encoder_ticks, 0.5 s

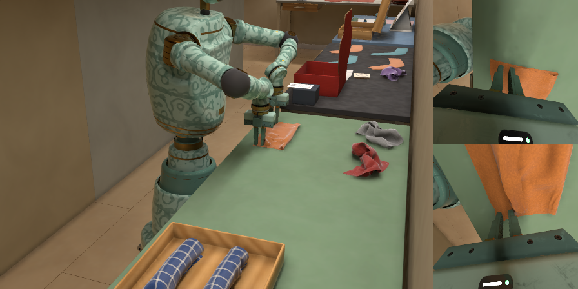R joints 90 35 -111 125 -137 87 -22, 352 -125 813, 0 0 -100, 100 0 0, 13. L joints 87 40 -108 128 93 -91 28, 342 142 814, 0 0 -100, 100 -2 0, 12. Torso joints 288. Base. Camera 803 -1813 1512, -32 87 -38, 94 35 0
3076,2450,788,3467,489,3040,1801,13,3038,2500,820,3502,3105,1017,2368,12,288,0,0,2048

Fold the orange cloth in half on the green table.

3074,2448,788,3454,492,3034,1792,6,3036,2497,822,3486,3112,1022,2352,5,287,0,0,2048
